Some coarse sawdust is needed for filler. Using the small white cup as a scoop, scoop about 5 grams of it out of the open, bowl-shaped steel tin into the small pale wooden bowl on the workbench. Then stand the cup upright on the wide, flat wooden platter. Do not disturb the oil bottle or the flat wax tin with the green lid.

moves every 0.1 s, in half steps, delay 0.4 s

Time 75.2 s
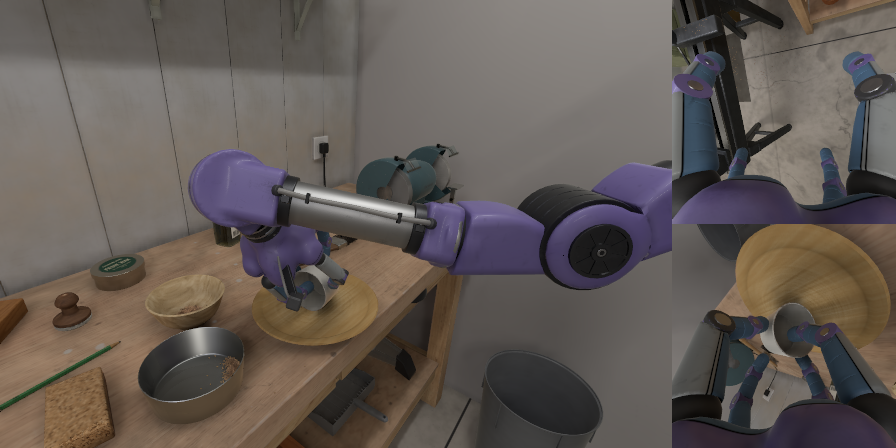C522 R489581383531577555413499549062t500458679i516500677m500540680r452500679 L516518188457590492501510600195t500610679i610500679m500390679r390500679

Rt500506501i490500495m498491496
Rt500509499i491500495m500489495
Rt500512497i490500495m502487495
Rt500513494i490500494m505485495
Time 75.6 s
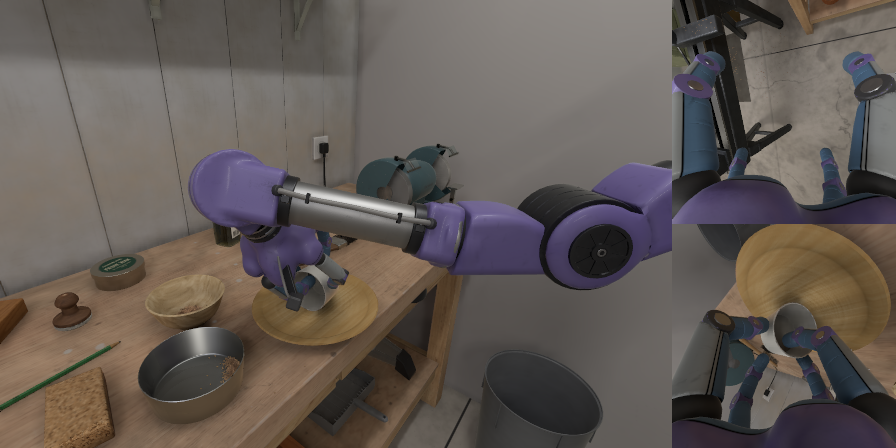C522 R489581383531577555413499549063t500458679i506500672m500540680r452500679 L516518188457590492501510600195t500610679i610500679m500390679r390500679

hold
hold
hold
hold
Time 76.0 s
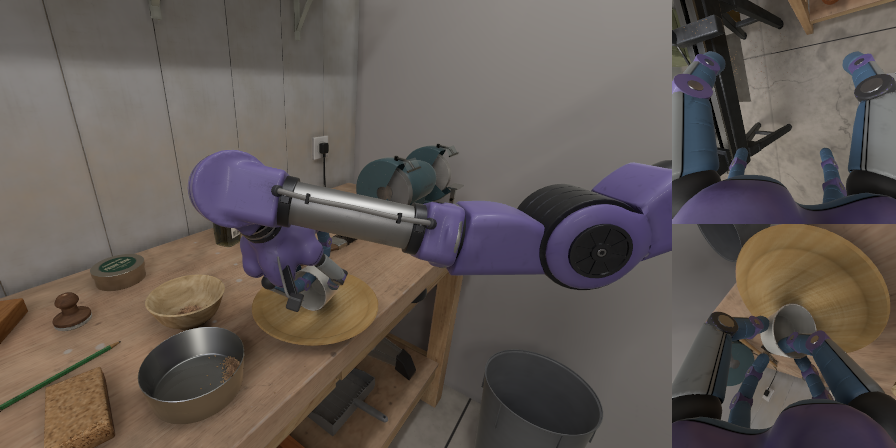C522 R489581383531577555413500549062t500459681i500500670m497540679r452500679 L516518188457590492501510600195t500610679i610500679m500390679r390500679

R504494503490500511500
R508488507483500524500
R510486511479502530500
R506490508479504530500
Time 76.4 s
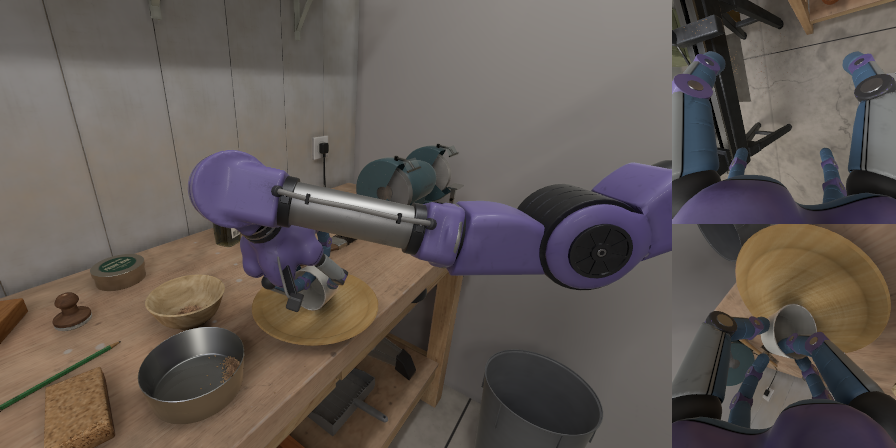C522 R489581383531577556413500549062t500459680i499501670m498541679r452500679 L516518188457590492501510600195t500610679i610500679m500390679r390500679

R506490508481506529500
R508492507482506528500
R508492507480508527500
R508494507480510527500t500501499i494499495m500496500
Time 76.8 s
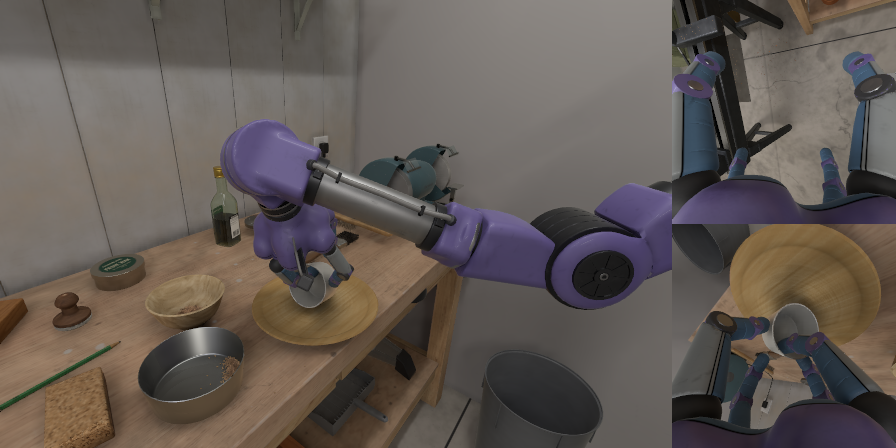C522 R490579384517588545414490551062t500459680i499501670m500541679r452500679 L516518188457590492501510600195t500610679i610500679m500390679r390500679

R506494508480510527500t500502498i491498492m500493499
R506498508479508526500i489497491m501490498
R506498508477508526500t500506497i487497489m503487496
R506500508477508526500t500509497i487498489m504486496
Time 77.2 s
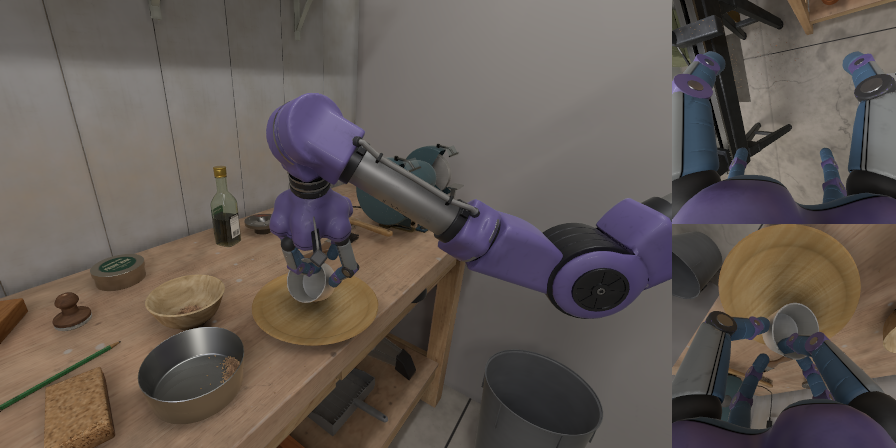C522 R491577385497595530421479558062t500459680i499501670m500541680r452500679 L516518188457590492501509600195t500610679i610500679m500390679r390500679

R506502508476508525500t500513497i487500489m506486495
R506506508474508524500
R504508509471508523500
R504510509470506521500
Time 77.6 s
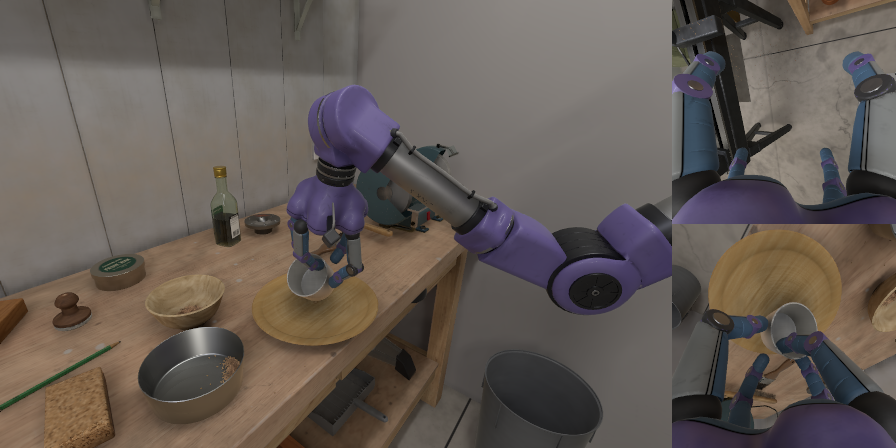C522 R492577386479596516430474567062t500457679i498498669m498538680r452500679 L516518188457590492501509600195t500610679i610500679m500390679r390500679

R504510509469506519500
R504512509469504519500
R504514509469502519500
R502516510469502519500
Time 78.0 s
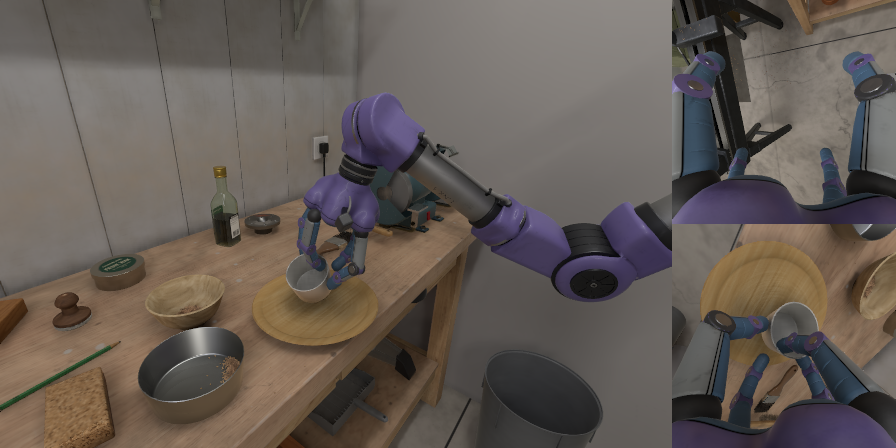C522 R492578387463593499438477575061t500458680i499499670m500539680r452500679 L516518188457590492501509600195t500610679i610500679m500390679r390500679

R502518510469500519500
R503520512468498517500
R503522512467496518500
R501522511470496516500
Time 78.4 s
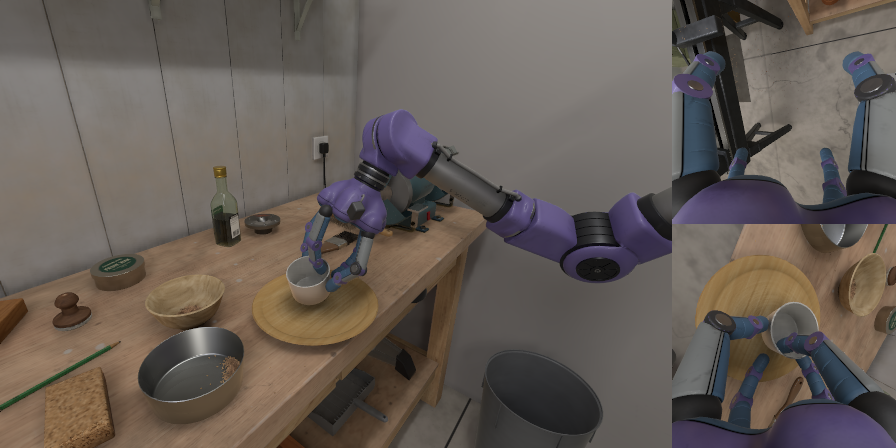C522 R492581388451585480443486581061t500458680i499499670m500539680r452500679 L516518188457590492501509600195t500610679i610500679m500390679r390500679

R500516509481498511500
hold
Rt500504499i495501496m500498499
Rt500506498i492502493m500497498r498501500
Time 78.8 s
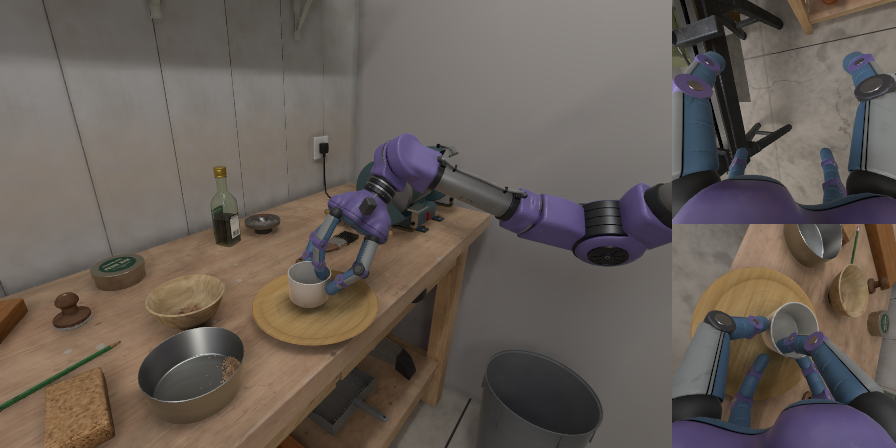C522 R493584389442571461442498582061t500458680i499499670m500539680r452500679 L516518188457590492501509600195t500610679i610500679m500390679r390500679

R500504500500500500500t500508496i490502491m501495497r496501500
R499506503504500494500t500510496i488501490m503492497
R495506504507500488500t500510496i487499489m504488496r493502501
R495506504506500488500t500510497i487497489m506486496r492502502
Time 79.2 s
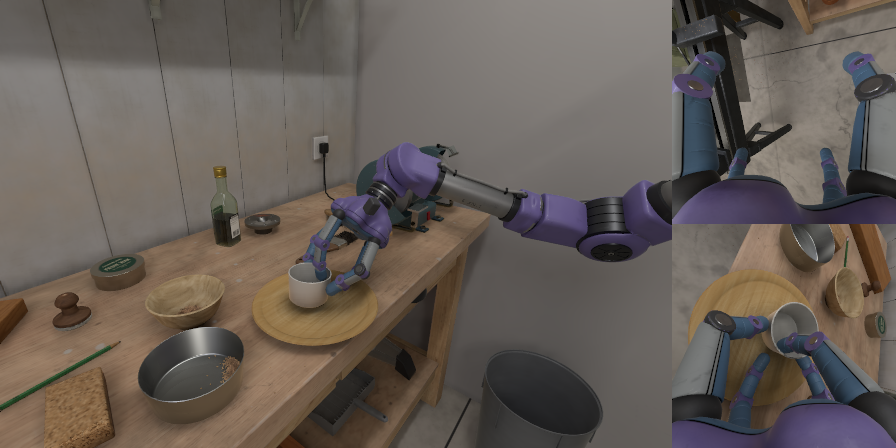C522 R493585389441569458442499582063t500458680i499500670m499540680r454500679 L516518188457590492501510600195t500610679i610500679m500390679r390500679

R499506503
hold
R500500500
Rt500502500i494498495m501494499r499498501
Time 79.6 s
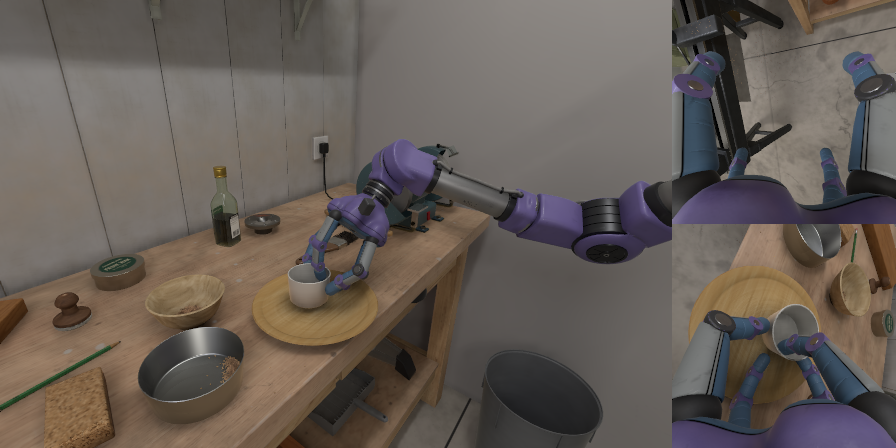C522 R492585390445574461442500582062t500460678i498502669m498541679r453500678 L516518188457590492501510600195t500610679i610500679m500390679r390500679

Rt500503500i491498493m502492499r499497501
Rt500505499i488498490m502489498
Rt500508498i487498489m504489498r498497500
Rt500511497m505488497
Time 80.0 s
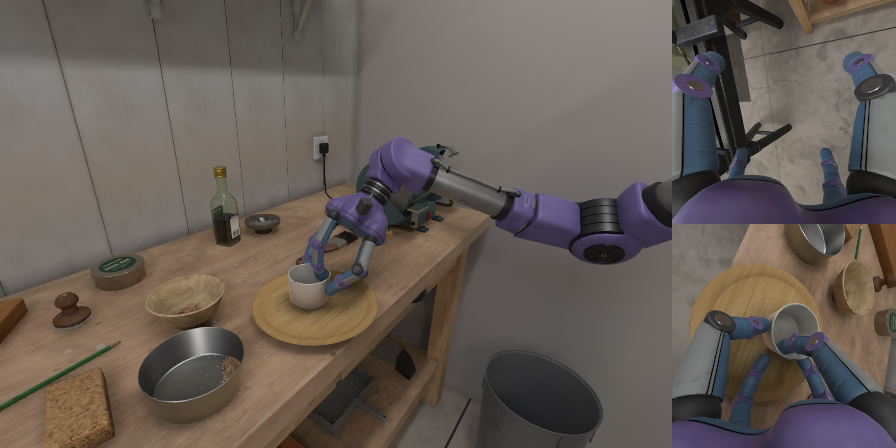C522 R492585390446575461442501582062t500459679i499501669m499540679r453501679 L516518188457590492501510600195t500610679i610500679m500390679r390500679

Rt500496499i501499502m503505499r508500500
Rt500486499i510499505m502507499r507502502
Rt500488497i510499504m501507498r507503501
Rt500485499i510500504m499509500r506502500
Rt500496500i512501505m499511500r504500499
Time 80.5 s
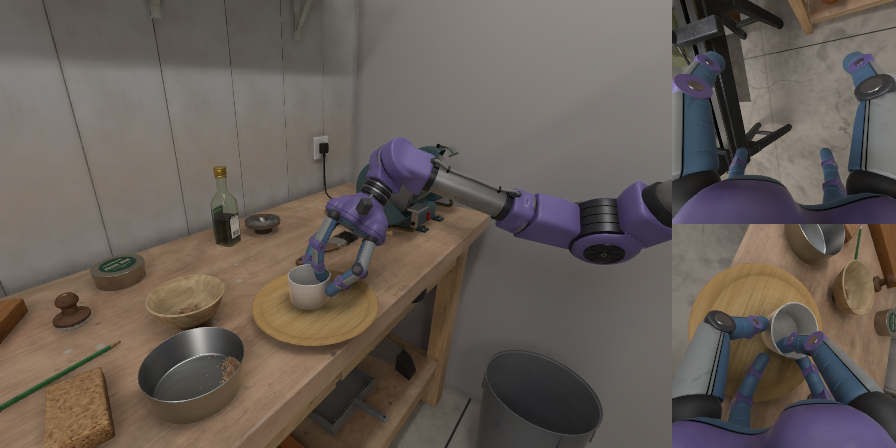C522 R492585390446575461442501581062t500458680i499499670m499539680r453498679 L516518188457590492501510600195t500610679i610500679m500390679r390500679

Rt500501501r502500499
Rt500504501i506501503
Rt500503500
Rr499500500
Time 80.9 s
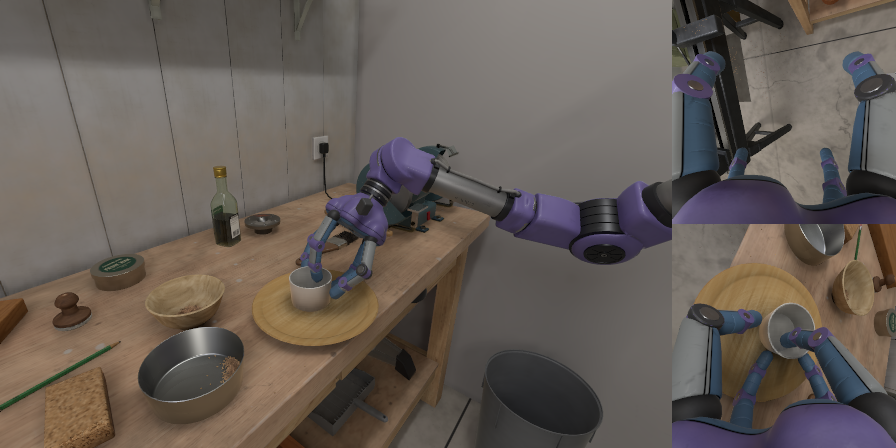C522 R492585390446574461442501581087t500441678i510498675m500548679r462501680 L516518188457590492501510600195t500610679i610500679m500390679r390500679

Rt500501500
hold
hold
R503488501
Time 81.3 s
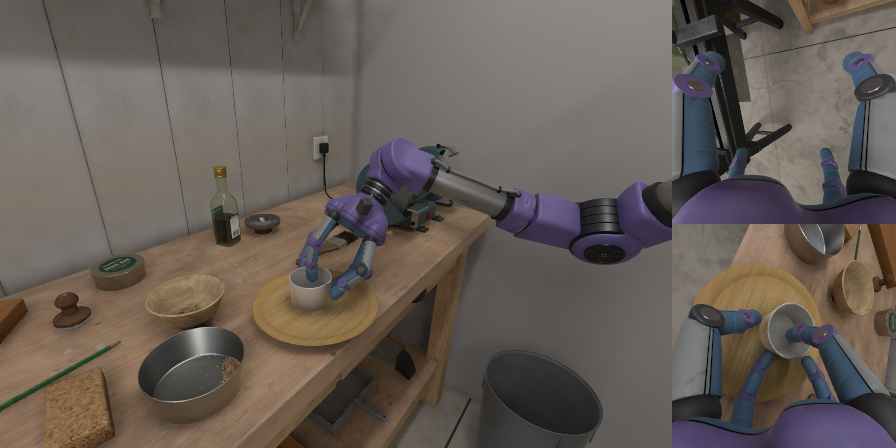C522 R492585390446574461442501582090t500445679i518499679m500555679r463500679 L516518188457590492501510600195t500610679i610500679m500390679r390500679

R504474503
R504460505
R505450502
R504438494
R503430483
R501430473
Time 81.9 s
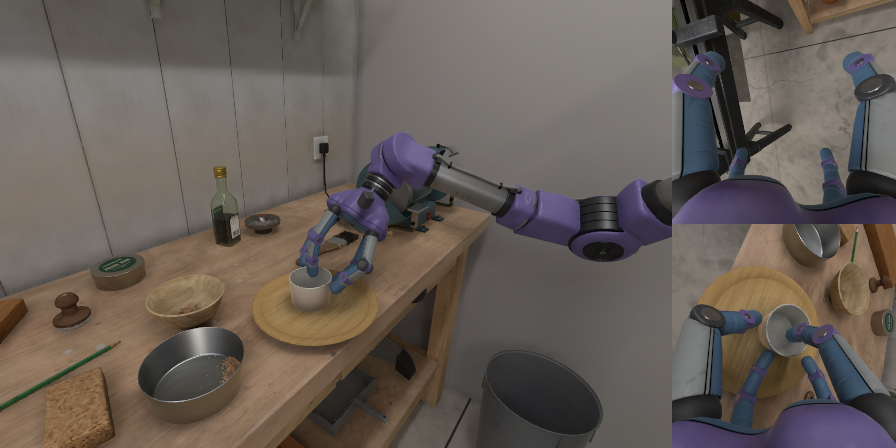C522 R493581390446574461442501582090t500445679i518499679m500555679r463500679 L516518188457590492501510600195t500610679i610500679m500390679r390500679

R500438467
R500464478
R500488491
hold
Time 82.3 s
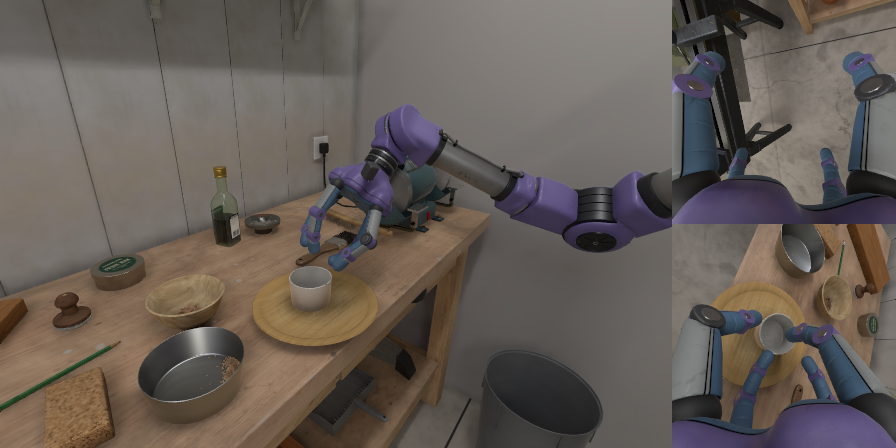C522 R494566387446574461442500582090t500445679i518499679m500555679r463500679 L516518188457590492501510600195t500610679i610500679m500390679r390500679

hold
R500500500t500513500m500490500r492500499
Rt500512502m500493502r486500503
Rt500513502m500493502r483500504
Rt500515499m500493501r483500503
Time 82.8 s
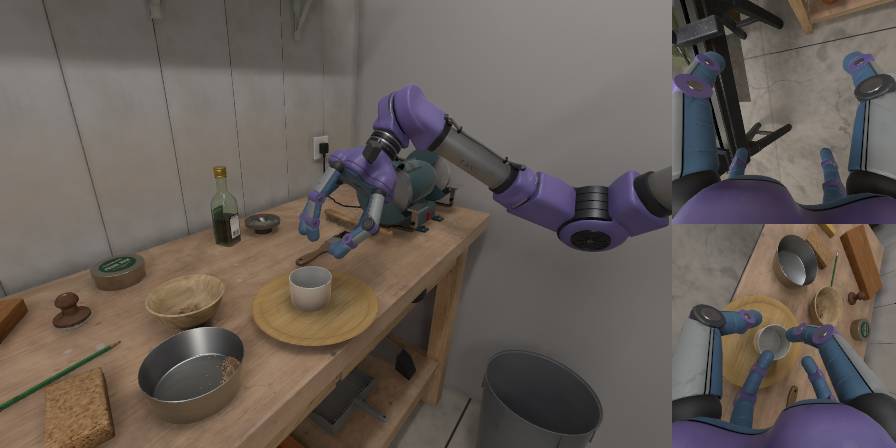C522 R494562384446574461442501582090t500445679i518499679m500555679r463500679 L516518188457590492501510600195t500610679i610500679m500390679r390500679

Rm500491500r483500502
Rm500490499r483500501
Rm500490499r483500501
Rt500501500m500489498r483500499
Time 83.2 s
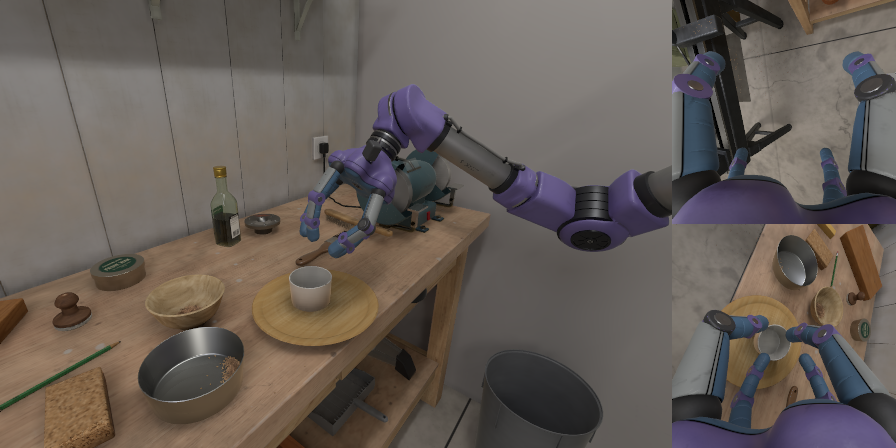C522 R494562384446574461442501581068t500460681i518499679m500548681r448500682 L516518188457590492501510600195t500610679i610500679m500390679r390500679

Rr482500499
Rr482500498
Rr483500497
Rr483500496
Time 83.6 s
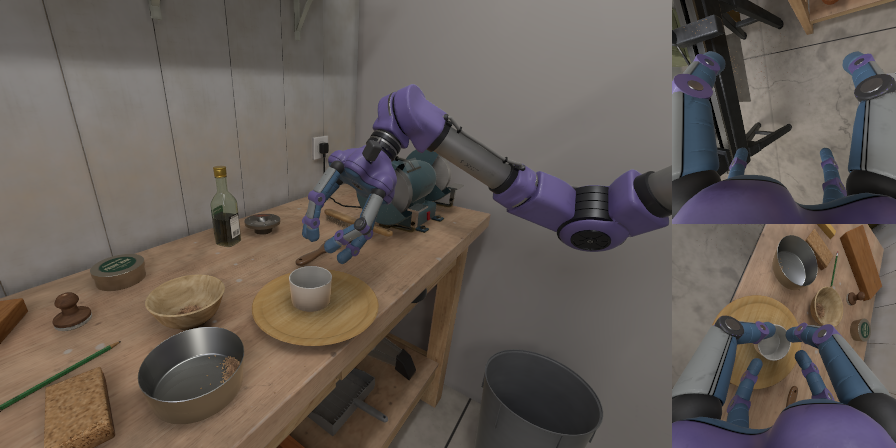C522 R494562384446574461442501581046t500470679i518499679m500536680r427500684 L516518188457590492501510600195t500610679i610500679m500390679r390500679

R498496496502496499500r483500495
R488482475506484499500r487500496
R475468452510472498500r490500497
R469466439512466497500r493500498
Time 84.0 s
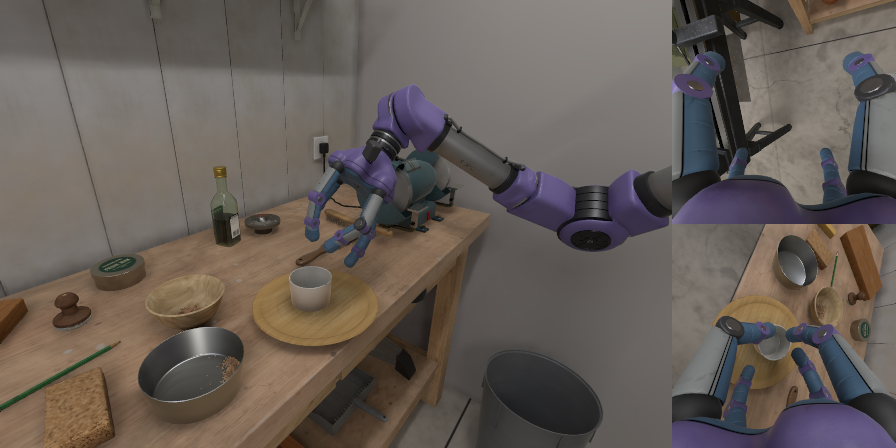C522 R494562384446574461442501581040t500470679i518499679m500530679r405500681 L516518188457590492501510600195t500610679i610500679m500390679r390500679

R468476438514464496500r495500499
R470490437514464496500r495500499
R470498437514464496500
R471504439512464497500
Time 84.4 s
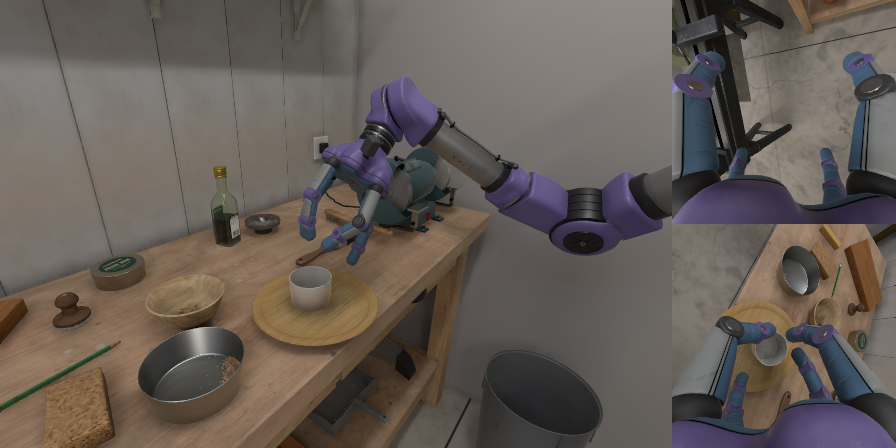C522 R491557377452577457431497572040t500470679i518500679m500530679r389500677 L516518188457590491501510600195t500610679i610500679m500390679r390500679

R469506439512464497500
R469508439514464496500
R470508437514464496500
R470510437514464496500
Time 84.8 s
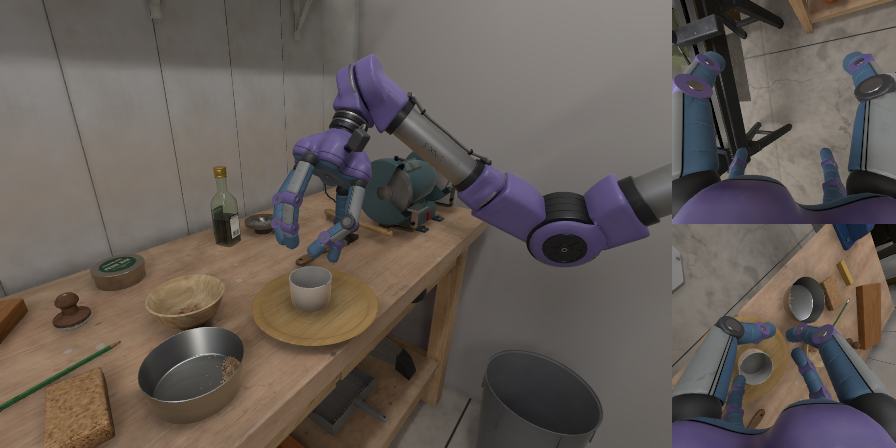C522 R485556364467582454414494551040t500470679i518500679m500530679r383500675 L516518188457590491501510600195t500610679i610500679m500390679r390500679

R470510437512464497500
R470510437512464497500
R470510437514466498500
R470508437514466498500
